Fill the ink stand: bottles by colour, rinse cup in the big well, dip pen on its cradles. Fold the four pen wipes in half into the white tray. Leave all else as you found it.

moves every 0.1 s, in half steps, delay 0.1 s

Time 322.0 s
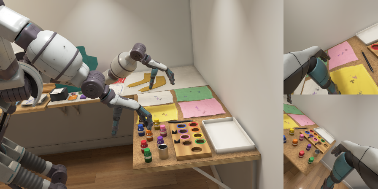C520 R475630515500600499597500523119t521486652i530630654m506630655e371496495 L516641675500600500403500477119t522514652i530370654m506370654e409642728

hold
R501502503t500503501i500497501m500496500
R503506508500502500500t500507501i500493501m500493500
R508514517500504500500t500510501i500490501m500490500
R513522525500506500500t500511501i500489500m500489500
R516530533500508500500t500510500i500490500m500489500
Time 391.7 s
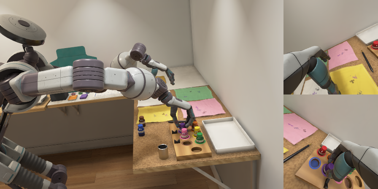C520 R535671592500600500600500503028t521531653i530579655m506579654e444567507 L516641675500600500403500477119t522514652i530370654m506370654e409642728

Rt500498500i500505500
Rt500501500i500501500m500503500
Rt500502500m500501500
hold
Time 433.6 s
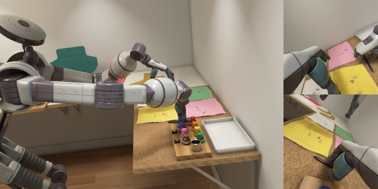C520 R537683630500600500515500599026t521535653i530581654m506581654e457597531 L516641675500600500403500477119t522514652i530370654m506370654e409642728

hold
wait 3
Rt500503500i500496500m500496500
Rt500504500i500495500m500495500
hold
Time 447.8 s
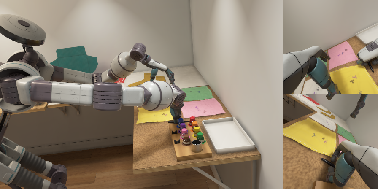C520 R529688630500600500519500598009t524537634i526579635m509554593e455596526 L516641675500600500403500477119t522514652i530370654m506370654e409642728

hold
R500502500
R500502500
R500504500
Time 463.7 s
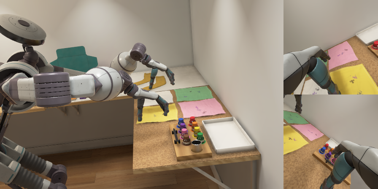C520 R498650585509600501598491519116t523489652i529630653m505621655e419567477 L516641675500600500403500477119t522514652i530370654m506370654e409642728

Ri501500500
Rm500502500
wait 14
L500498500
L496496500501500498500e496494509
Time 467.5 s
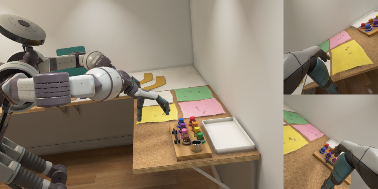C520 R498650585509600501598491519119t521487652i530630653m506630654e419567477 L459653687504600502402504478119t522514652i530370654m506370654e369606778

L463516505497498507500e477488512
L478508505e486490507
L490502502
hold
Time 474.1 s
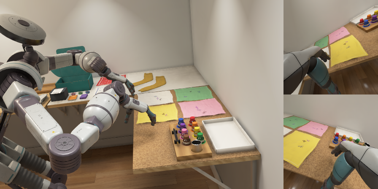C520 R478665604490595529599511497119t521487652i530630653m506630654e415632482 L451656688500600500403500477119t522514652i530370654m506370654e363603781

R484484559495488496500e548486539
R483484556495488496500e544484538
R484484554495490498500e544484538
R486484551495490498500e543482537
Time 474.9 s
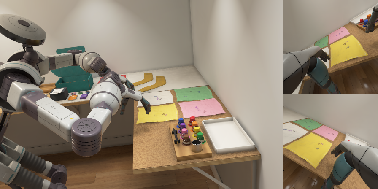C520 R472660624492597521599506510119t521487652i530630653m506630654e433625497 L451656688500600500403500477119t522514652i530370654m506370654e363603781

R485490533493492497500e533472534
R484490530493492497500e530472531
R484492526493494497500e528472530
R485492524491494496500e528472530
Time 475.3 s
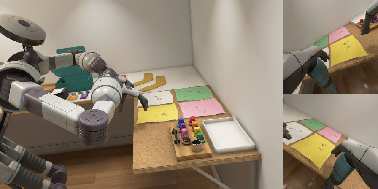C520 R469657632494599515599504515119t521487652i530630653m506630654e440619504 L451656688500600500403500477119t522514652i530370654m506370654e363603781

R486494522491494496500e525474527
R486496520493494497500e522474525
R486498516493496497500e520474524
R487498514493496497500e518476519
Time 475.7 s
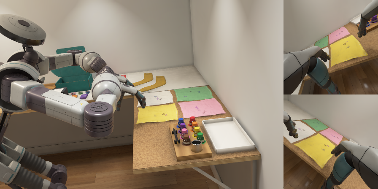C520 R466657636496599509598502519119t521487652i530630653m506630654e445614510 L451656688500600500403500477119t522514652i530370654m506370654e363603781

R488498512493496497500e516478518
R489500510493496497500e514482517
R490500507495498498500e511480518
R490500507495498498500e511482514
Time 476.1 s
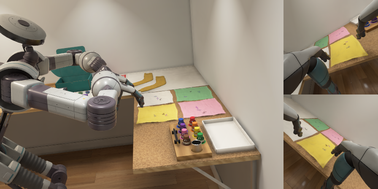C520 R464656638498600504598501521119t521487652i530630653m506630654e449609515 L451656688500600500403500477119t522514652i530370654m506370654e363603781

R491500505496498498500e509482515
R493500506496498498500
R497500503496498498500
R497502501
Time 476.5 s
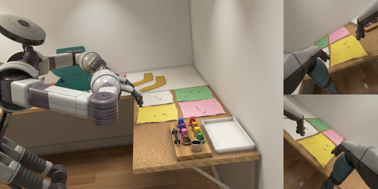C520 R463656639500600501597500523119t521487652i530630653m506630654e451606517 L451656688500600500403500477119t522514652i530370654m506370654e363603781

R497500501
Re502490501
hold
hold
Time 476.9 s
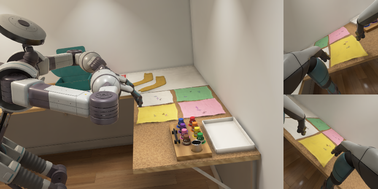C520 R462656639500600501597500523119t521487652i530630653m506630654e451605518 L451656688500600500403500477119t522514652i530370654m506370654e363603781

hold
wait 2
R500500500498500499500
hold
hold
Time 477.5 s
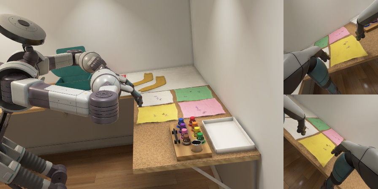C520 R462656639500600500597500523119t521487652i530630653m506630654e451604518 L451656688500600500403500477119t522514652i530370654m506370654e363603781

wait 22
B503502498
B510508493
B519515486
B529522480
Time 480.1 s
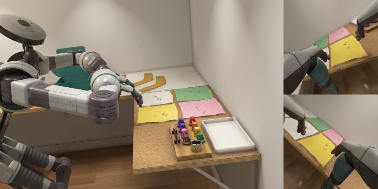C520 R463656639501600500597499522119t521487652i530630653m506630654e452604519 L452656688500600500403500477119t522514652i530370654m506370654e365603782

B537527475
B542531471
B545533468
B547534467
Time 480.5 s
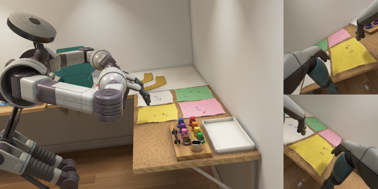C520 R476656642500600500599500516119t521487652i530630653m506630654e456604523 L468656692500600500401500484119t522514652i530370654m506370654e388603791

B546534468
B542531470
B537527474
B530522478
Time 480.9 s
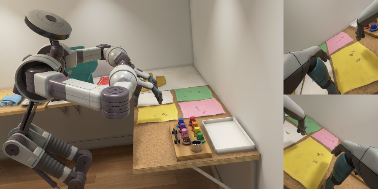C520 R494657645500600500600500507119t521487652i530630653m506630654e463604527 L490657695500600500400500493119t522514652i530370654m506370654e419603801

B522517484
B512510491
hold
hold
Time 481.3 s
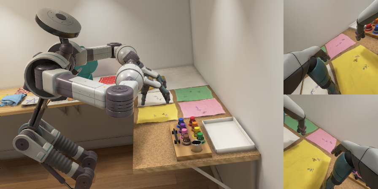C520 R503657645500600500600500502119t521487652i530630653m506630654e466604529 L502657696500600500400500498119t522514652i530370654m506370654e436603805

hold
hold
hold
hold
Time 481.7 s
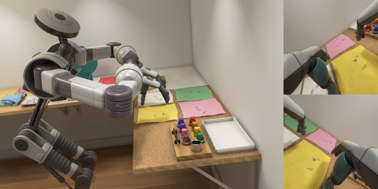C520 R502656645500600500600500502119t521487652i530630653m506630654e466604529 L501656695500600500400500498119t522514652i530370654m506370654e436603805

hold
hold
hold
hold
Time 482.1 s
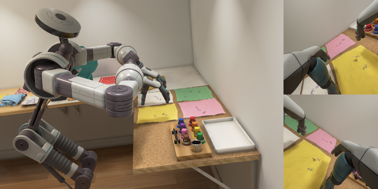C520 R502656645500600500600500502119t521487652i530630653m506630654e466604529 L502656696500600500400500498119t522514652i530370654m506370654e436603805

hold
hold
hold
hold
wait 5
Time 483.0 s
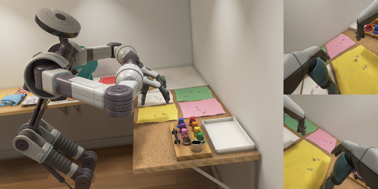C520 R502656645500600500600500502119t521487652i530630653m506630654e466604529 L502656696500600500400500498119t522514652i530370654m506370654e436603805

Rt500502501i500497501
R500504500t500509501i500493501m500496500 L500504500t500497501i500503501m500504500
R501510498t500513501i500490501m500492500 L502510501t500493501i500507501m500507500
R499516497500502500500t500514501i500489500m500490500 L503516499500502500500t500490501i500510501m500510500
R499520497t500512500i500490500m500489500 L503520499t500489500i500511500m500511500
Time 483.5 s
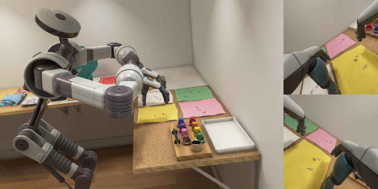C520 R502658645500600500600500502106t522497653i530621655m506625654e466605529 L502658696500600500400500498113t522509653i530376655m506375654e436604805

R499524497500502500500t500511500i500490500m500489500 L503524499500502500500t500490500i500510500m500511500
R502528496500502500500t500511500i500489500m500489500 L504528500500502500500t499490500i500510500m500511500
R500528496501502498500t500511500i500489500m500489500 L504528500501502498500t500489500i500510500m500511500
R500528496501502498500t500512500i500489500m500489500 L504528500499502497500t500488500i500511500m500511500
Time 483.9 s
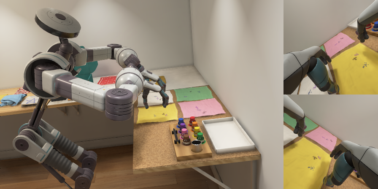C520 R502663644500600500600500500079t522510653i530608655m506611654e465608529 L503663695500600500400500500087t521496653i530389655m506388654e435606805

R500528496500504500500i500489500m500489500e498510499 L504528500499504497500t500488500i500511500m500511500
R502528496t500502500i500495500m500489500e498508499 L504528502t500489500i500511500m500511500
R501528498501502498500t500501500i500496500m500495500e496510498 L504526500500502500500t500498500i500501500m500501500
R500528496501502498500t500497500i500499500m499500500 L504528500500502500500t501490499i500506499m500504499
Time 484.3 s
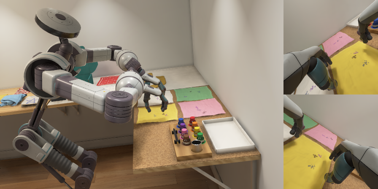C520 R502668643501600500600499498058t522519653i530597655m506598654e465610529 L503668696501600500400501502060t521482653i530402655m506402655e434609805

R500528496t500505500i500495500m500499500 L503530499t500501500i500502500m500502500
R500528496500502500500t499500500i500499500m500498500 L504528500500502500500t500498500m500504500e497508501
R501528498500502500500t500503500i500498500m500499500 L503528499t500494500i500505500m500503500e500504500
R501528498t499500500i500501500m500498500 L502528501t500499500i500501500m500501500
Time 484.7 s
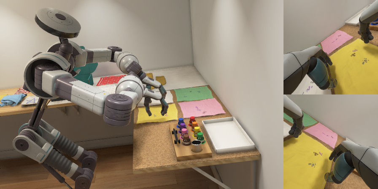C520 R502673643501600500600499497054t521521653i530594655m506597654e463613529 L504673695501600500400501503055t522480653i530405655m506404654e434611804

R500526500t500501500i500501500 L500526500i500499500
R500522500 L500522500
R499518502 L500518500
R500512500 L500512500
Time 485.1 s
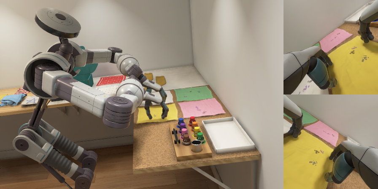C520 R502679643501600500600499496054t521521653i530595655m506595654e463616529 L504679695501600500400501503053t522478653i530405655m506405654e434613804

R500506500
hold
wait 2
R500502500 L500502500
R500504500 L500504500
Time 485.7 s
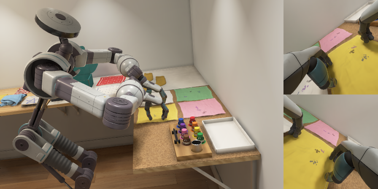C520 R502680643501600500600499496053t521521653i530595655m506595654e462617529 L504680695501600500400501503053t522479653i530405655m506405654e434614804

R500506500 L500506500
R500506500 L500506500
R500506500 L500506500
R500506500 L500506500
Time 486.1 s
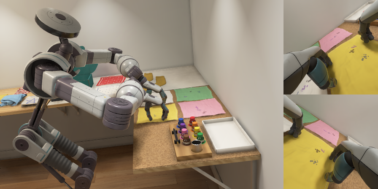C520 R502681643501600500600499497053t521521653i530595655m506595654e462618529 L504681695501600500400501503053t522479653i530405655m506405654e434614804

R500506500 L500506500
R500506500 L500506500
R500506500 L501506498
R500506500
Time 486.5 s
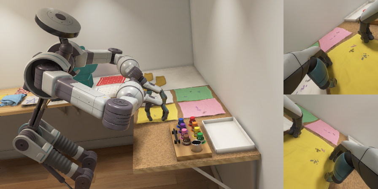C520 R502682643501600500600499497053t521521653i530595655m506595654e462619529 L504682695501600500400501503053t522479653i530405655m506405654e434615804

L500506500
Rt501499500
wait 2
R500504500499500502500
R503506499500500504500 L502506501500502504500t500501501
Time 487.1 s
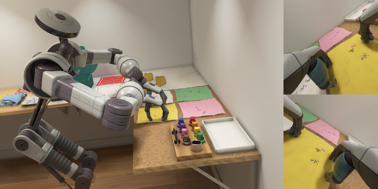C520 R502683643501600500600499497053t521521653i530595655m506595654e462619529 L504683695501600500400501503054t521479653i530405655m506405654e434615804

R503506499500500504500
L502506501500500504500
Lm499499501
R500506500i500501500m500501500 Lt500500499
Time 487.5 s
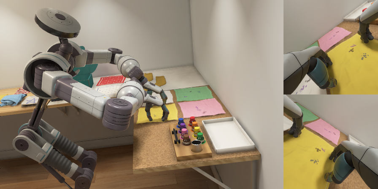C520 R503683643499600500600501497053t522521653i530594654m506595654e462619529 L504683695499600500400499504054t521480654i530405655m506405654e434615803

L500508500
hold
R500506500 Li501500500m500498501
Ri500501500m499501501
Rt499500500
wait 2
Rt500503500i500497500m500497500 L500508500500500500500t500497500i500503500m500503500
R500508500500502500500t500505500i500496500m500495500 Lt500495500i500505500m500504500
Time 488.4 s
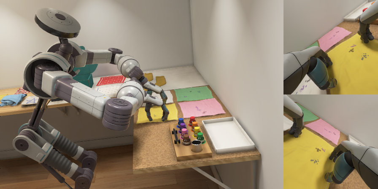C520 R503683643499600500600501497053t521521653i530595654m506595654e462619529 L505683695499600500400499504054t521480653i530405655m506406654e435615803

L499506502498500499500m500504500
R498506499500500500500t501500500i500496500m500495500 L497506501t500496500i500505500m500504500
Ri500496500m500495500 L497508501t500496500i500505500m500505500
Ri500496500m500495500 Li500505500
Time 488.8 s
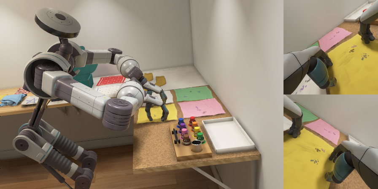C520 R502683643500600500600500496048t521522653i530591654m506591654e462619529 L505683695500600500400500504046t521476653i530410655m506408654e434615804

Ri500496500m500495500 Lt500496500i500505500m501500500
Ri500496500m500495500 Li500506500
Ri500496500m500498500 L498506499t500499500i500506500
R498508499i500496500m500500499 L500506500i500507499
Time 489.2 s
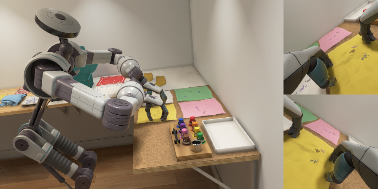C520 R503683643500600500600500496045t521521653i530586654m506589655e462619529 L505683695500600500400500504043t522475653i530414655m506408654e434615804

Ri500496500 Lt500501500i500508499m499500500
Ri500495500 L497508501i500508499
R498506499m500501500
Ri500494500 Lt500499500i500502499
Ri500493500 Lt501489498i500509497m500503499
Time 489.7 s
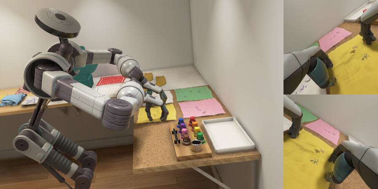C520 R503683643500600500600500496044t521521653i530584655m506589654e462619529 L505683695501600499400501504042t521475653i530417655m506408654e434615804

Rt500501500i500492499 Lt501478496i499515496m500507499
Ri500491499 L500506500502500501500t502472493i499518494m501509498
Ri500490499 Lt502475494i499513496m500507499
Ri500490499 L500504500t501486496i500509498m500507499
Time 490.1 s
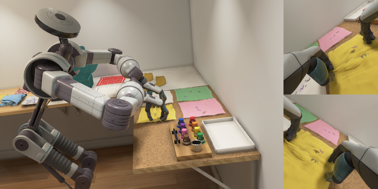C520 R503683643501600501600499496043t521522653i530581656m506589654e462619529 L504683695500600500400500503009t523454649i529433650m506415653e434615804

Ri500489499 L498504499m500506499
Ri500488498 Lt501490497i500509498m500506499
Ri500487498 L500506500t501488496i500510497m500506499
Ri500487498 Lt501487496i500511497m500505500
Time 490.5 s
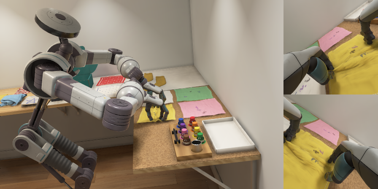C520 R503683643501600501600499496040t521522653i530575656m506589654e462619529 L504683695500600500400500504004t523452649i529434652m506421652e434615803

Ri500489498 Lt501485495i500512496m500505500
Ri500488498 Li499513496
Rt500507499i499491497m500499500 Lt502483494i499514495m500504499
R497506501t501518497i499486494m500495499 Lt502482494
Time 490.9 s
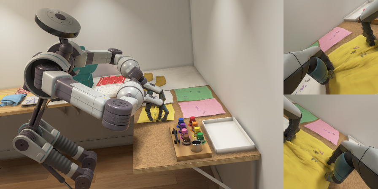C520 R503683643501600501600499496036t521522653i530568656m506589654e462619529 L505683695500600500400500503002t522453650i529435653m506427652e434615803

Rt502528494i499480491m500491498 Li500514495m500503500
Rt502528494i499485493m500490498 L499508502t502481493i500515494m500503500
Rt502519495i499490496m501492499 Lt502480493i500516494
R500502500t502517495i498488495m501495499 Li499516494m500503500
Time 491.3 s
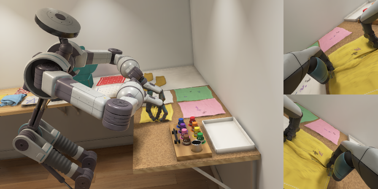C520 R502683643500600500600500496008t522540651i530555651m506581652e462619529 L505683695501600500400501503000t522453651i530436653m506429652e434615803

Rt503517495m500495499 Lt502479493
Rt503518495m500495499 Li498517493m500503499
Lt503477492i499518493m500503499
Rt503517495m500496500
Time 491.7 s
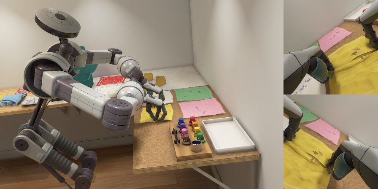C520 R502683643500600500600500496000t520545650i531555652m506574651e462619529 L504683695500600500400500504000t521453652i528436654m506432652e434615803

Rm500497500 Li501519492m501503499
Rt504517494m500497500 Lt504475490i501519492
Rt504517494 L502508505
R501498498m500498500 L502506505
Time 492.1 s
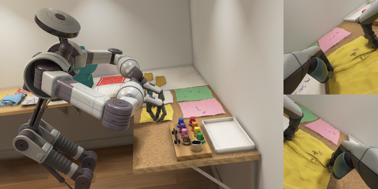C520 R502683643500600500600500496000t520547650i531556653m506570651e462619529 L504683695500600500400500504000t519453652i525436654m506433651e434615803

R500494500 L500500504m500503500
R500488500t504517494 L500494504i502520492
R502482501m500499500 L501486503m500503499
R502476501 L500478500
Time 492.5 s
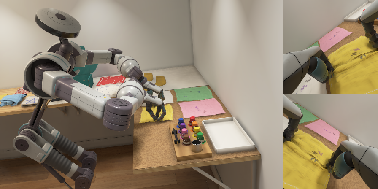C520 R502682643500600500600500496000t520548650i531556653m506569651e462619529 L504682695500600500400500504000t520453652i528437655m506434652e434615804

R500472500t504517494 L498472499t504476491m500503499
R498468499t502495503i498504501m500505503 L500468500
R500476500t502498503m500502503 L500476500
Rt502500503i499506502m500500503 Lt504477491m500504498
